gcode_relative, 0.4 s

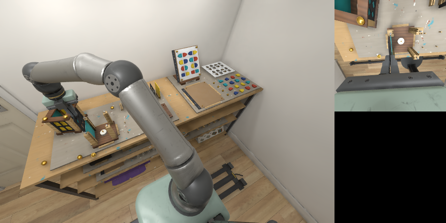R 553 358 255, 0 2 -100, 0 -100 -2, 2. Base. Camera 2 116 727, 58 -29 -76, -44 -90 0

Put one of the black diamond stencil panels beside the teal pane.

G91 G1 X1.0 Y2.4 Z-60.5 A-0.7 B-0.2 C0.0 S0.0
